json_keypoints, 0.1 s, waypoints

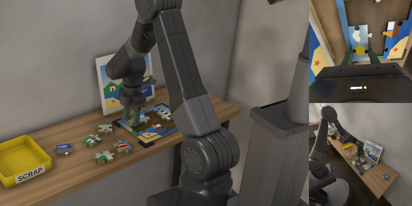R 545 -27 24, 0 0 -100, -99 -15 0, 47. Base. Camera -574 586 822, 73 -47 -49, -51 -86 5
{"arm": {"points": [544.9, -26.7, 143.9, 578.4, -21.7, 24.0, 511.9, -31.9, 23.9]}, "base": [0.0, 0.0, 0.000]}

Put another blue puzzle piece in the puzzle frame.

{"arm": {"points": [545.3, -26.7, 143.9, 582.3, -20.8, 23.9, 508.0, -33.1, 24.0]}, "base": [0.2, 0.2, 0.001]}
